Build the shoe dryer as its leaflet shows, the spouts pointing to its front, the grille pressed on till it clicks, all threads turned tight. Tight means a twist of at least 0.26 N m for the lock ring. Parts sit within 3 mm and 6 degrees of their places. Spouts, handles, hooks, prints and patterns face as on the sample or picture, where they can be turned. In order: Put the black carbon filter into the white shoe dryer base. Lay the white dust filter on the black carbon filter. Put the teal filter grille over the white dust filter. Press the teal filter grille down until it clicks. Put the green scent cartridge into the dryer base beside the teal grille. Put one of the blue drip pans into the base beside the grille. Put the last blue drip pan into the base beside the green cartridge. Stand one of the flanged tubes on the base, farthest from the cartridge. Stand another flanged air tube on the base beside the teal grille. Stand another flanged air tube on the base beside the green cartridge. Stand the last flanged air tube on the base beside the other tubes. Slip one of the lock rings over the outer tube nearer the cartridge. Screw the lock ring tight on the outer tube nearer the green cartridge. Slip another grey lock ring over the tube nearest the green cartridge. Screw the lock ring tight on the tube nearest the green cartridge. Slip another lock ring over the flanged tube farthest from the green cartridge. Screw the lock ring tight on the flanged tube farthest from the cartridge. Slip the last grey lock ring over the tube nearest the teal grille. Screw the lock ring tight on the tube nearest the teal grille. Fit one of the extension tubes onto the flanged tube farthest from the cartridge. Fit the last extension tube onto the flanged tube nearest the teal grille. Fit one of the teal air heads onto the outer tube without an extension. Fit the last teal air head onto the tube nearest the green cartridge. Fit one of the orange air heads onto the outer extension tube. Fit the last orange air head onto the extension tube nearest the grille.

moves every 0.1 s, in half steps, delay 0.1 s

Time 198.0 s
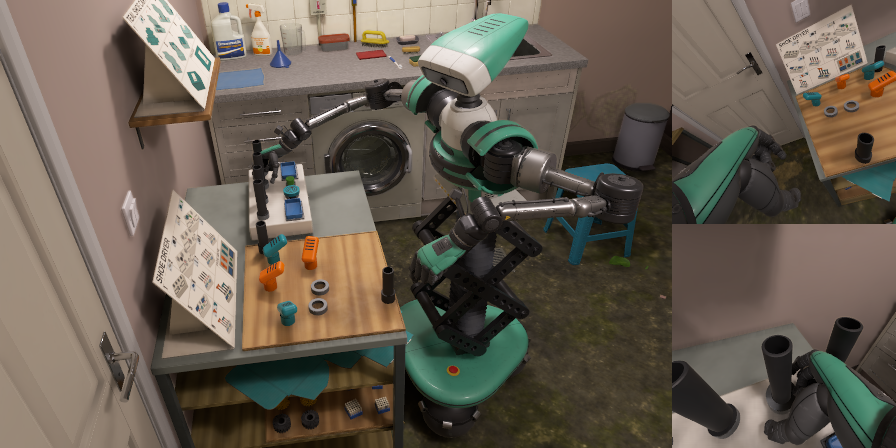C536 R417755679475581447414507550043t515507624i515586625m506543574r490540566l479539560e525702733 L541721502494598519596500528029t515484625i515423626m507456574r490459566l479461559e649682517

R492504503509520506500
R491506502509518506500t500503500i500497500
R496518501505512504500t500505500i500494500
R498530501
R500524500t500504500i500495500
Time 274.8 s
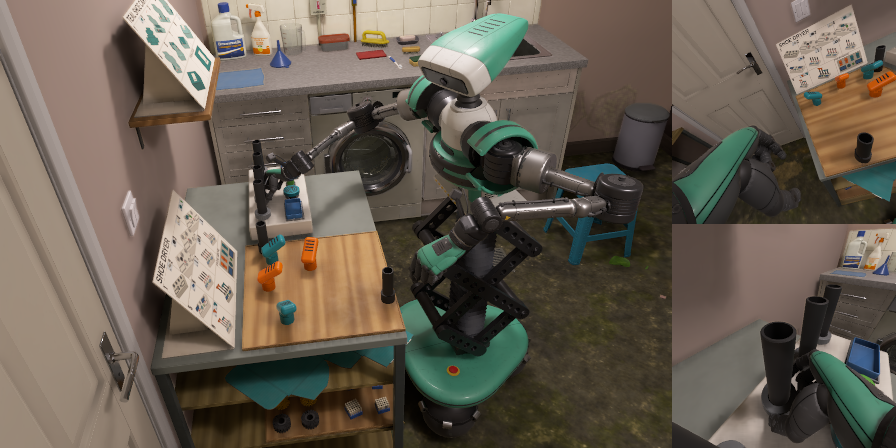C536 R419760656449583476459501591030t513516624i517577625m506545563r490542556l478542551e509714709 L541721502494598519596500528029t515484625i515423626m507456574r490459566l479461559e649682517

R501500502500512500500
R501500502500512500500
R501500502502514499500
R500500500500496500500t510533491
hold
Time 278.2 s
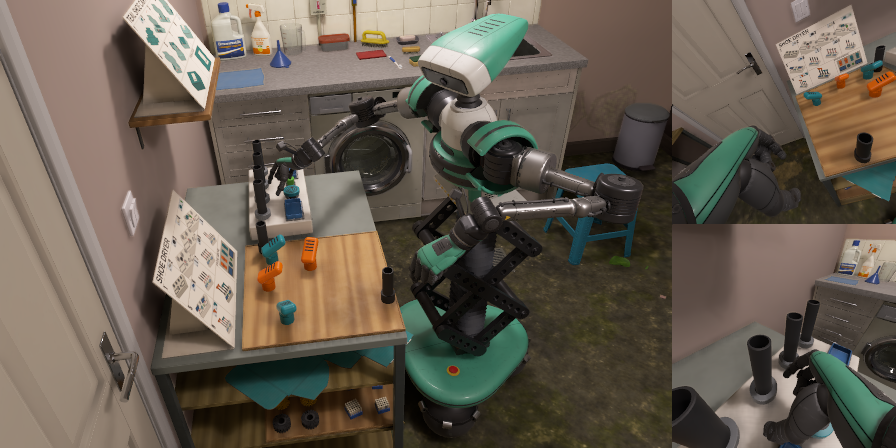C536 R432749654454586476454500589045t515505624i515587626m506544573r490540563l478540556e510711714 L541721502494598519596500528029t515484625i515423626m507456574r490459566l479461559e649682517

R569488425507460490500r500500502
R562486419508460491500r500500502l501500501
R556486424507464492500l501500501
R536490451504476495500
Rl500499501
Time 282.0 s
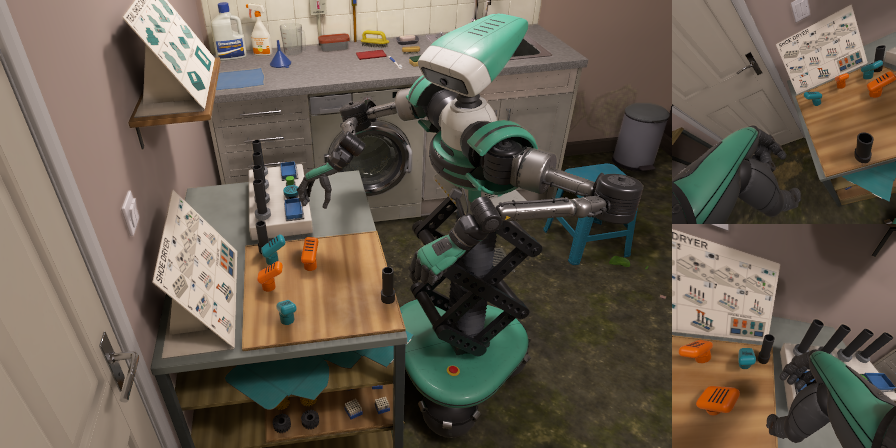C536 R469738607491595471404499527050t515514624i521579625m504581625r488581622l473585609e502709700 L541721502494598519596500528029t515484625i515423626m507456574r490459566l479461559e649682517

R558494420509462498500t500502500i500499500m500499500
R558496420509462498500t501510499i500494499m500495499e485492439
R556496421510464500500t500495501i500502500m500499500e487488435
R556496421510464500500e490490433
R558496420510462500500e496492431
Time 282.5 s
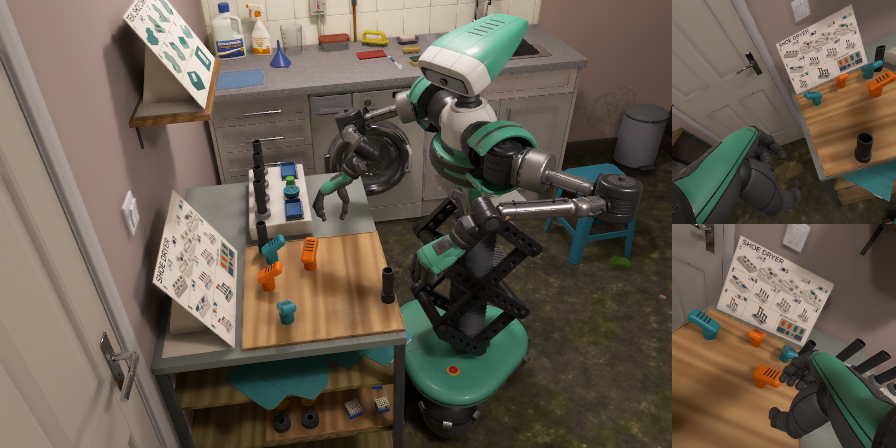C536 R486737585501598480400500491044t515518625i521577625m504578625r488579622l472581609e498707680 L541721502494598519596500528029t515484625i515423626m507456574r490459566l479461559e649682517

R558498420508462501500e498492430
R558498420510462503500e501488427
R558502420510464503500e505490426
R559498419508464504500e510488426
R561502420508462504500e514488428
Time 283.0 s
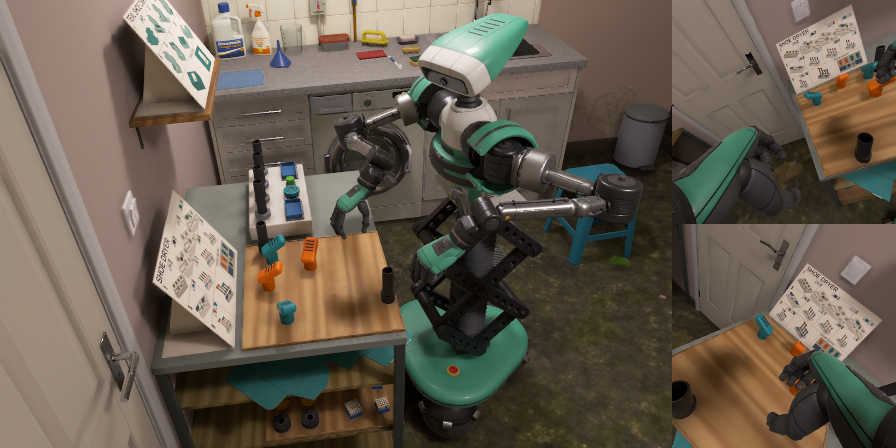C536 R499737566504599489408500462047t515516625i521578625m504578625r488579622l472581609e498705665 L541721502494598519596500528029t515484625i515423626m507456574r490459566l479461559e649682517

R561504420508462504500e517488428
R559504422506464505500e521484430
R559510422508464507500e519462431
R555516427508464507500e521454437
R541532448504472505500e518476454
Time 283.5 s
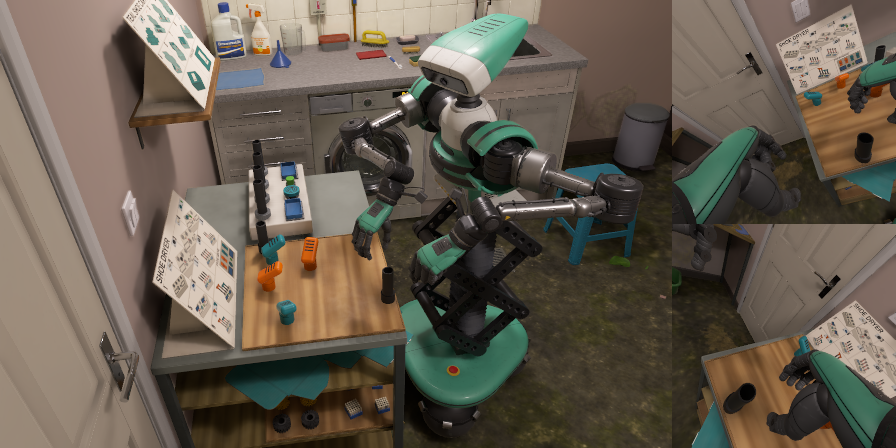C536 R514739546502600498425500433047t515516625i521578625m504578625r488579622l472581609e502700646 L541721502494598519596500528029t515484625i515423626m507456574r490459566l479461559e649682517

R526540468502482503500e515504477
R511532487501490502500
hold
hold
hold
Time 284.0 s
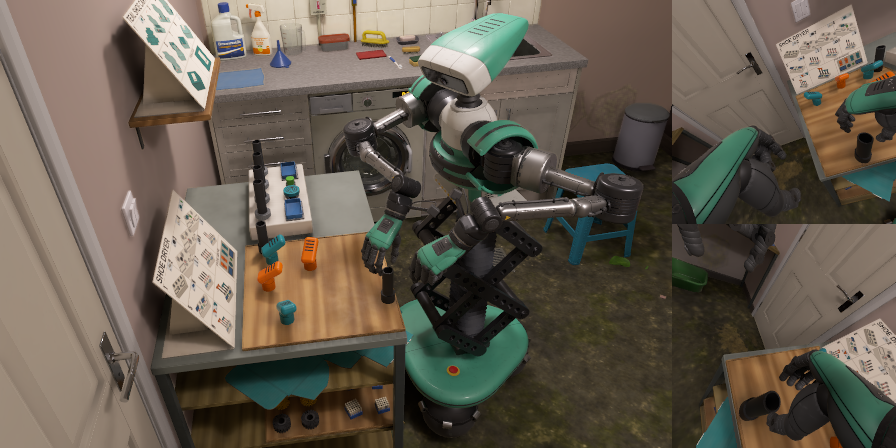C536 R519745540500600501434500425047t515516625i521578625m504578625r488579622l472581609e505698639 L541721502494598519596500528029t515484625i515423626m507456574r490459566l479461559e649682517

R502508503
R504518505497500500500
R504532505
R504540505t500503500i500497500m500497500r500497500l500498500
R502536503t500506500i500495500m500495500r500495500l500496500
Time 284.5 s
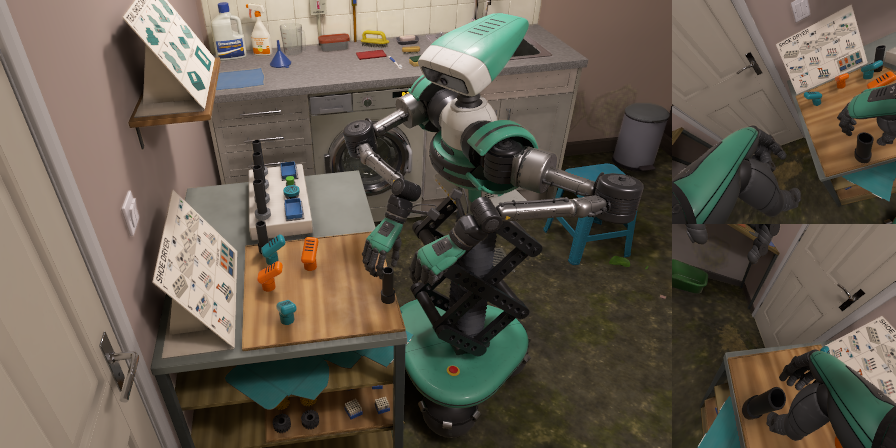C536 R520750541500600500434500425047t515516625i521578625m504578625r488579622l472581609e505700640 L541721502494598519596500528029t515484625i515423626m507456574r490459566l479461559e649682517

R501522502m500495500r500495500l500496500
R500510500t500505499i500495500m500495500r500495500l500496500
Rt500505499i500495500m500495500r500495500l500496500
Rt500504500i500495500m500495500r500495500l500496500
Rt500503500i500495500m500495500r500495500l500496500
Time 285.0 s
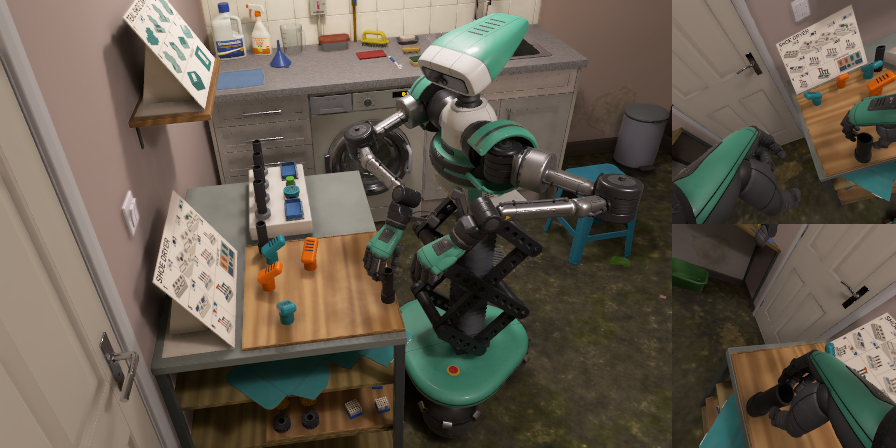C536 R520754541500600500434500425031t515524624i521570625m504570625r488570622l472574609e506703641 L541721502494598519596500528029t515484625i515423626m507456574r490459566l479461559e649682517

Rt500503500i500495500m500495500r500495500l500495500
Rt500499500i500501500m500495500r500495500l500495500
Ri500501500m500495500r500495500l500495500
Rt500502500i500498500m500500499r500495500l500494500
Rt500508498i500495499m500500499l500495500
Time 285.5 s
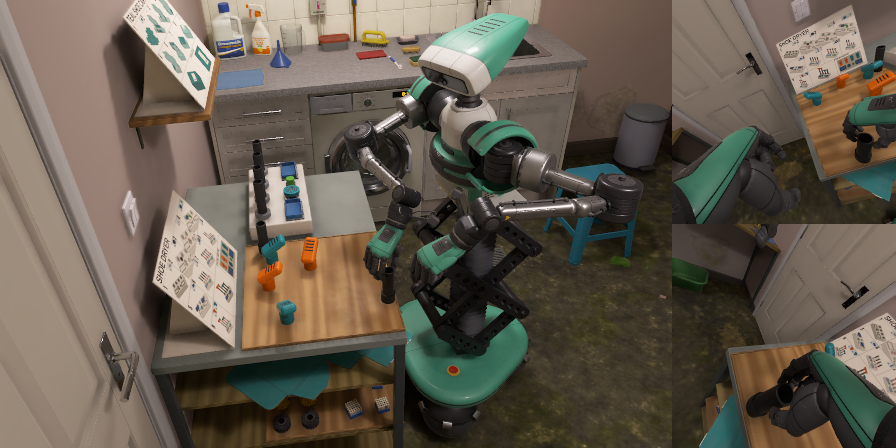C536 R520754541500600500434500425028t515523625i521568626m504564626r488562622l472567609e506703641 L541721502494598519596500528029t515484625i515423626m507456574r490459566l479461559e649682517

Rt500507499m500501500
Rm500499500l500498500
hold
Rm500498499
Rt501506499i500495499
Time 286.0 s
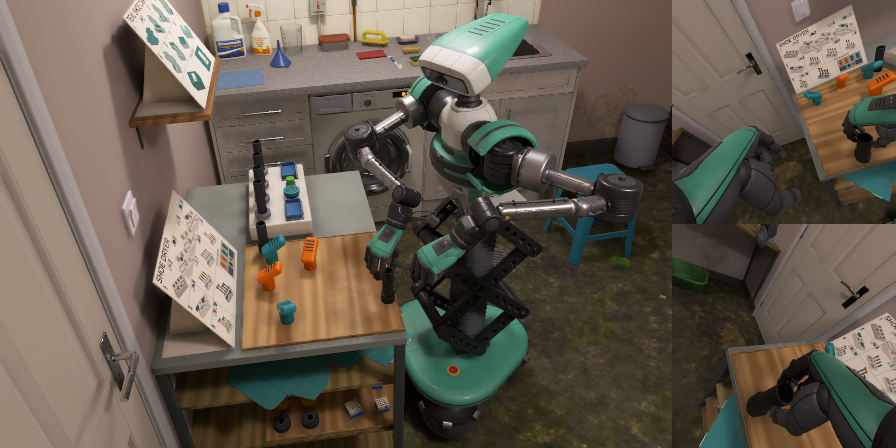C536 R520754541500600500434500425026t515525624i521567625m504565625r488560622l472562609e506703641 L541721502494598519596500528029t515484625i515423626m507456574r490459566l479461559e649682517

hold
Rt501507499
hold
R500496500
R498478504502498499500
R490458510
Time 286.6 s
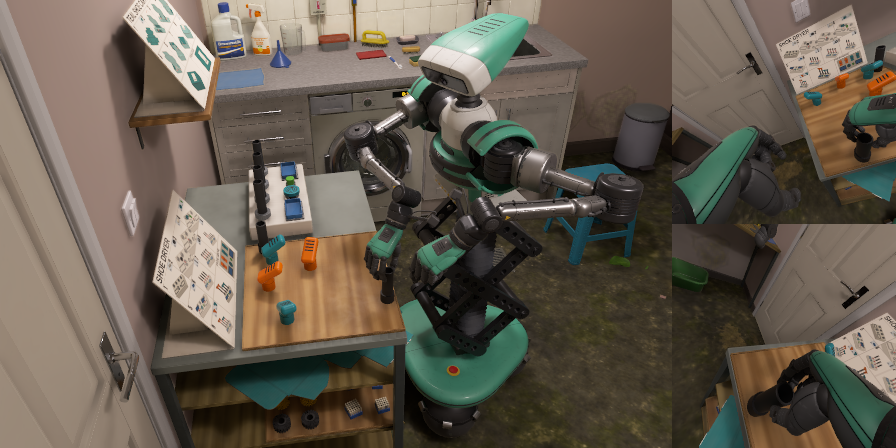C536 R520754541500600500434500425025t515525625i521567626m504565625r488560622l472562609e506703641 L541721502494598519596500528029t515484625i515423626m507456574r490459566l479461559e649682517

R470446530500500500500e475472531
R448444548t501508498m500498500e466470555
R430444564500502500500i499494499e463474572
R424446569t501509498e468478578
R422454573500502500500e473480582
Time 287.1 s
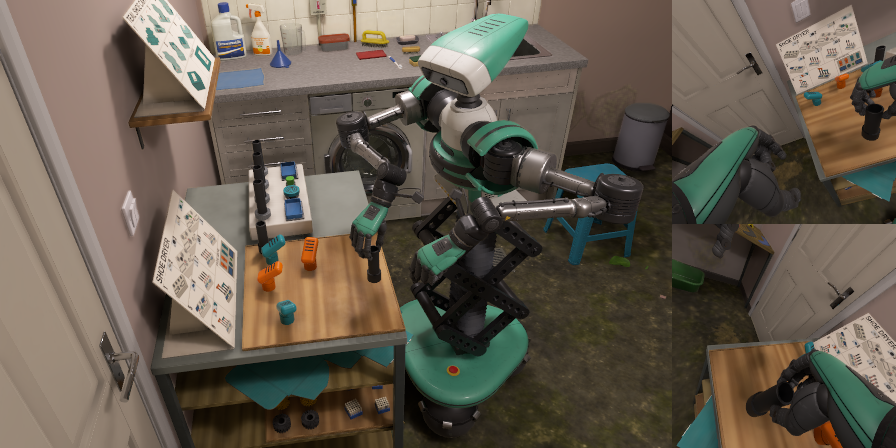C536 R509740552500600500434500425025t515526624i521567626m504565625r488560622l472562609e499697650 L541721502494598519596500528029t515484625i515423626m507456574r490459566l479461559e649682517

R422454573500504500500m500497499e479482580
R422456573t500508498e484482579
R421458571e489482576
R419458572502502499500e494482576
R419458572e499482573
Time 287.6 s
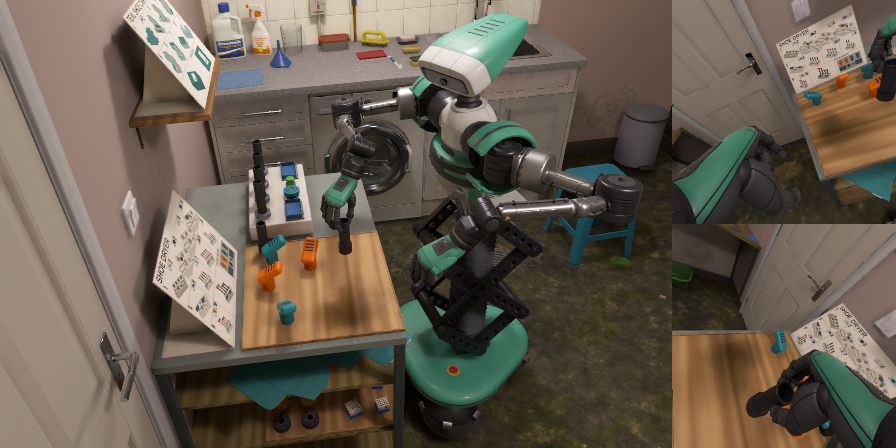C536 R488729570500600499433500426025t515526624i521567626m504564625r488560622l472562609e494692672 L541721502494598519596500528029t515484625i515423626m507456574r490459566l479461559e649683517

R420458574500502500500
R420460574
R420460574501502502500
R419460572500504500500
R420462574
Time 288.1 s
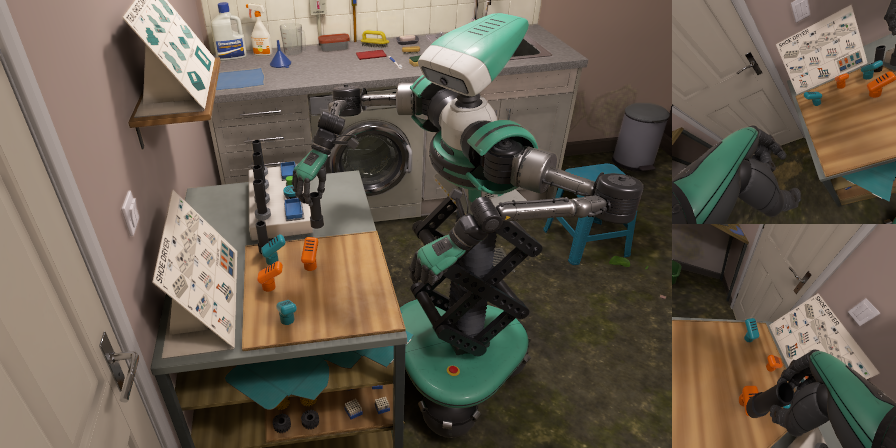C536 R468719589500600500431500427025t515526624i521567626m504564625r488560622l472562609e495689689 L541721502494598519596500528029t515484625i515423626m507456574r490459566l479461559e649682517

R419462575
R419462575501502502500e509482536
R419462572e509480528
R420464574
R420464574500502500500
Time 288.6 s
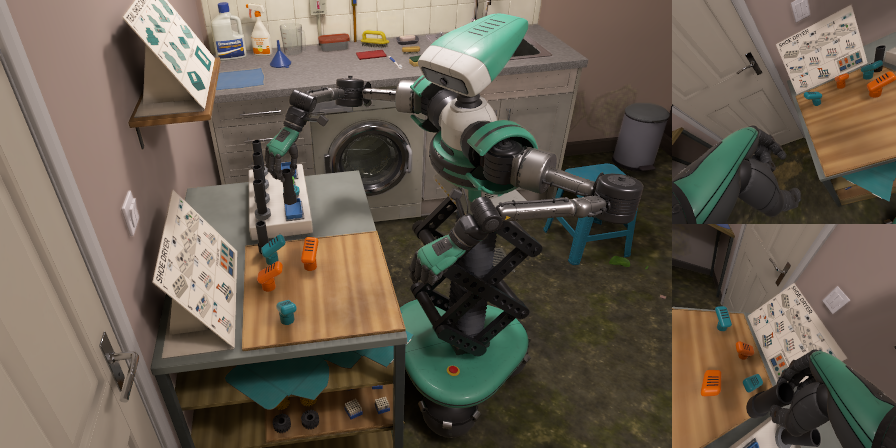C536 R447709608500600499430500429025t515526624i521567626m504564625r488560622l472562609e498685699 L541721502494598519596500528029t515484625i515423626m507456574r490459566l479461559e649682517

R419468575500504500500
R417470573500504500500
R422476570
R432486563
R452506546501502502500
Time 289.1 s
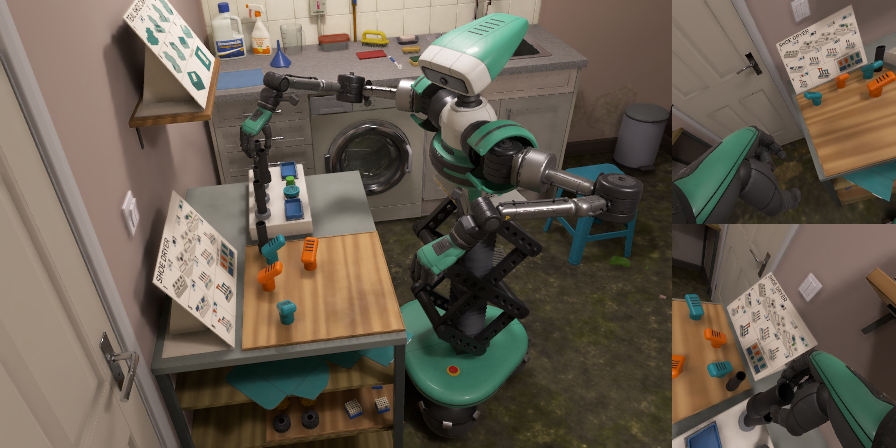C536 R426702627501600499428500430025t515526624i521567626m504564625r488560622l472562609e498683701 L541721502494598519596500528029t515484625i515423626m507456574r490459566l479461559e649682517

R470522527
R487522512
hold
hold
hold
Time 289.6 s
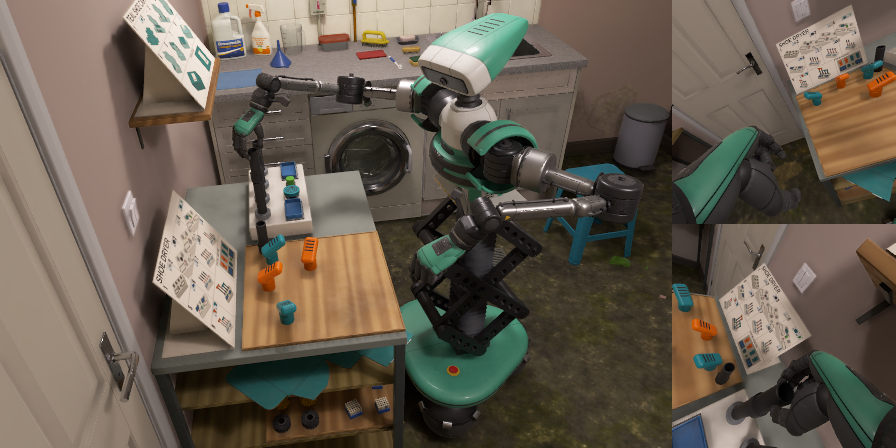C536 R421705632500600500428500431025t515526624i521567626m504564625r488560622l472562609e498684701 L541721502494598519596500528029t515484625i515423626m507456574r490459566l479461559e649682517

hold
Rt501512497i500491497m501497498
R500500500t502524492i500485495m501493497
Rt504537484i499478492m501490496
Rt505539483i499477492m500489496
Ri499475491m500488496r500499500l500499500
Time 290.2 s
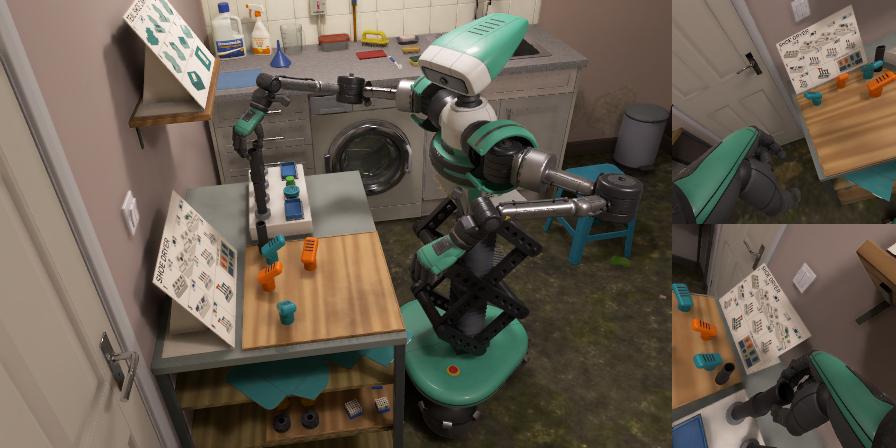C536 R421705632500600500428500431023t514528624i521567625m504564625r488560622l472562609e498684701 L541721502494598519596500528029t515484625i515423626m507456574r490459566l479461559e649682517

Rm500488495
R501500502i497474490
R502504503496500501500m501488495
R501508504491500502500
R501510504
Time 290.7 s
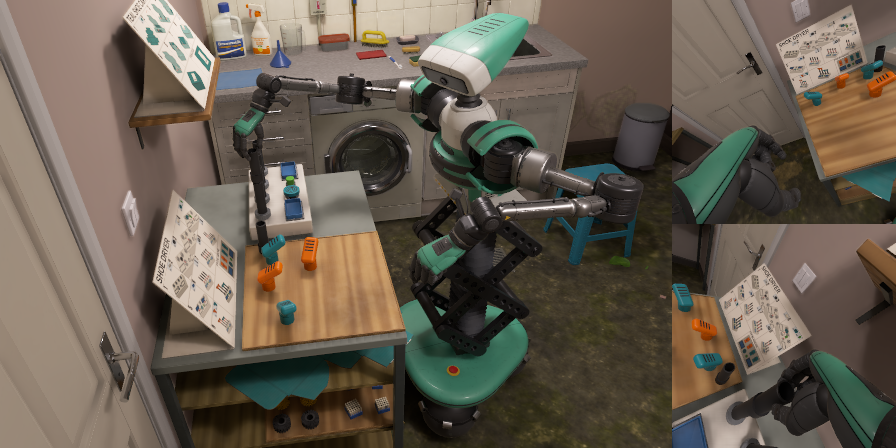C536 R421705632500600499428499431022t515529624i519568626m503564625r488559622l472561609e499684701 L541721502494598519596500528029t515484625i515423626m507456574r490459566l479461559e649682517

R500508503496500501500
R500508500
R500510500e502498506
R500512500
R500514500
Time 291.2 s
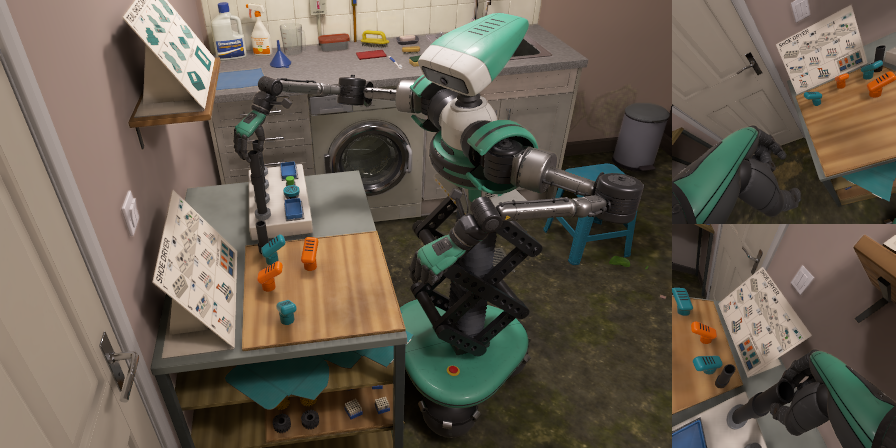C536 R421708633499600495428496431022t516529624i518568626m504563625r488559622l472561609e500686704 L541721502494598519596500528029t515484625i515423626m507456574r490459566l479461559e649682517

R500516500
R498518501
R498520501
R498520501t502537483
R500520500
